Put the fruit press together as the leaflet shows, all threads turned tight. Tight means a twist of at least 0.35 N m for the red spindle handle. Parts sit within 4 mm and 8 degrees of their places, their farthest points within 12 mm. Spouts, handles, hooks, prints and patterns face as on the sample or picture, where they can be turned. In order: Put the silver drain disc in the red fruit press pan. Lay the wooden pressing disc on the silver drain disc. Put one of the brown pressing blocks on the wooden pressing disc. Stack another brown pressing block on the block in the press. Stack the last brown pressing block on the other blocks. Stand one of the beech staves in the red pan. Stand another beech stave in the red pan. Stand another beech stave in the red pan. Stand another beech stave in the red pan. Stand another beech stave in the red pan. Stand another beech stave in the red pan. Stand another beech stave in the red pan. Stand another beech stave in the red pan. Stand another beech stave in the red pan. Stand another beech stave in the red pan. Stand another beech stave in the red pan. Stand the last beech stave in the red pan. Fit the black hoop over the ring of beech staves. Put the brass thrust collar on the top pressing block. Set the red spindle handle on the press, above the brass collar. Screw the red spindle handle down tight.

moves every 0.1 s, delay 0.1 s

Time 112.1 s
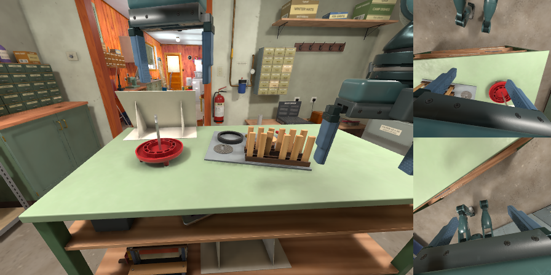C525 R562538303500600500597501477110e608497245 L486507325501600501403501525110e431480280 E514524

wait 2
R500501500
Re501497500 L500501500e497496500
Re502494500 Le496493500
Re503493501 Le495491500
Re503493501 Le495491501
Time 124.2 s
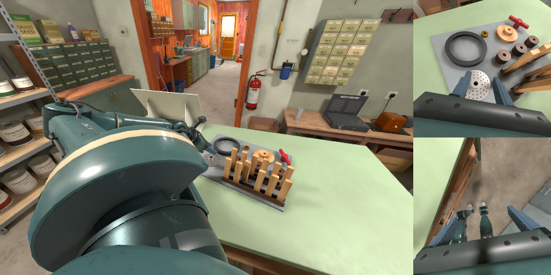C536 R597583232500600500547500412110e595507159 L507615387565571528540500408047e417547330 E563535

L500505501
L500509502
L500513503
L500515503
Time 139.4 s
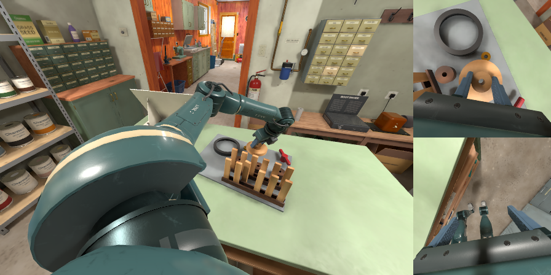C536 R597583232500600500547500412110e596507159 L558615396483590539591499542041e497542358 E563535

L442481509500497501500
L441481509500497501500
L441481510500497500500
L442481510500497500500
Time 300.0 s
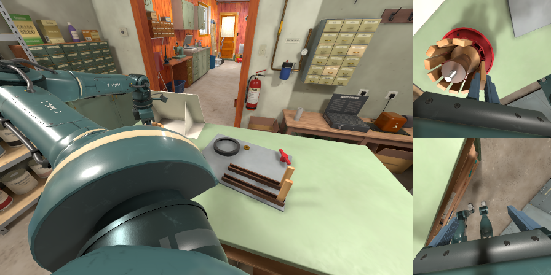C536 R597583232500600500547500412110e596507159 L439595387501600501544500410011e412525318 E563535

L500502500
L500504500
L500506500
L500508500
L500510500
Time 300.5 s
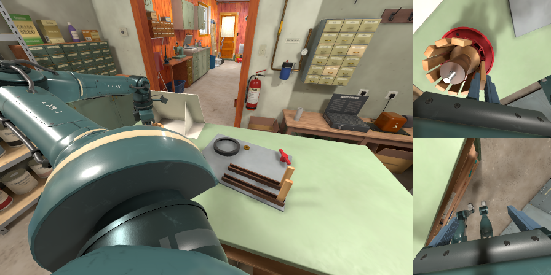C536 R597583232500600500547500412110e596507159 L439597387501600500544500410011e412525319 E563535

L500510500
L500509500
L500509500
L500507500
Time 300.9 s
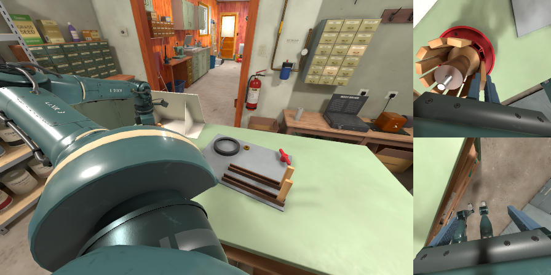C536 R597583232500600500547500412110e596507159 L439601387501600501544500410011e413526319 E563535

L500505500e499505501
hold
hold
hold
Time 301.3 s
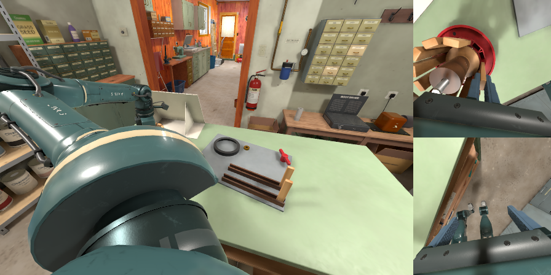C536 R597583232500600500547500412110e596507159 L439604387501600500544500410011e412528320 E563535

L500500500500500500511
hold
hold
hold
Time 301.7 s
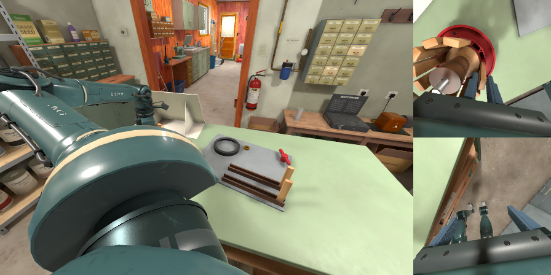C536 R597583232500600500547500412110e596507159 L439604387501600500544500410022e412528320 E563535

hold
hold
hold
L500499500
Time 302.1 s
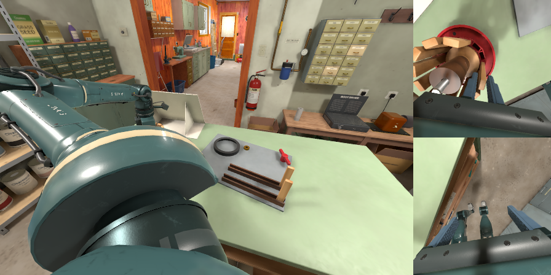C536 R597583232500600500547500412110e596507159 L439604387501600500544500410022e412528320 E563535

L500495500
L501489500
L506484500500501500500
L514481500500503500500
